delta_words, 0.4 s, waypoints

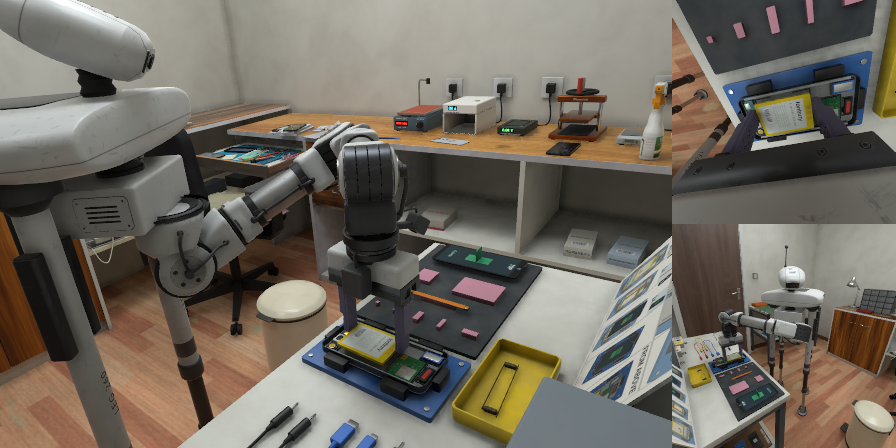R 21 378 527, -1 100 1, 78 2 -62, 73. Base. Camera 419, -3 38 92, 100 9 0

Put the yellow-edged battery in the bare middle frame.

R right 1 down 2 close 1 B500500500
